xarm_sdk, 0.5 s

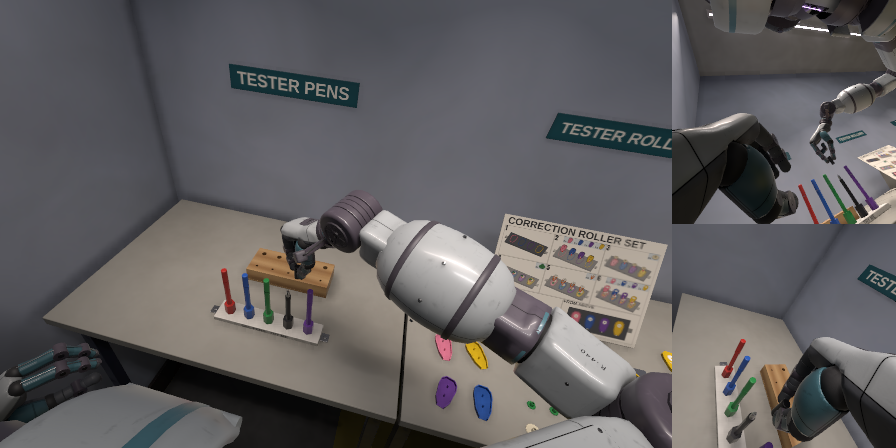R 583 -140 1067, 6 7 -100, 64 76 9, 1, tips 21 42 153, 24 72 156, 9 55 79. L 293 177 966, 78 -57 -26, -21 15 -97, 30, tips 22 -33 154, 30 -83 155, 6 -84 154. Base. Camera 74 -304 1598, 79 13 -60, 23 -97 8
right.set_servo_cartesian([582.8, -140.0, 1067.2, 175.1, 0.0, 139.7])
right.set_gripper_position(7)
right.move_thumb(21.0, 42.1, 153.4)
right.move_index(24.0, 71.9, 155.7)
right.move_middle(9.0, 55.1, 78.8)
left.set_servo_cartesian([292.6, 177.3, 966.1, -105.2, -0.3, -126.2])
left.set_gripper_position(212)
left.move_thumb(21.6, -33.2, 153.7)
left.move_index(29.6, -82.9, 154.5)
left.move_middle(6.0, -83.5, 154.4)
base.move(0.0, 0.0, 0.0)

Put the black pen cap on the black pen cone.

right.set_servo_cartesian([573.8, -121.3, 1035.7, 174.9, -0.4, 140.2])
right.set_gripper_position(0)
right.move_thumb(22.1, 50.9, 151.5)
right.move_index(25.1, 63.7, 153.3)
right.move_middle(9.0, 55.2, 78.7)
left.set_servo_cartesian([292.6, 177.0, 966.1, -105.2, -0.3, -126.2])
left.set_gripper_position(213)
left.move_thumb(21.8, -33.2, 153.7)
left.move_index(29.6, -83.2, 154.2)
left.move_middle(5.6, -83.5, 154.4)
base.move(0.0, -0.1, 0.0)
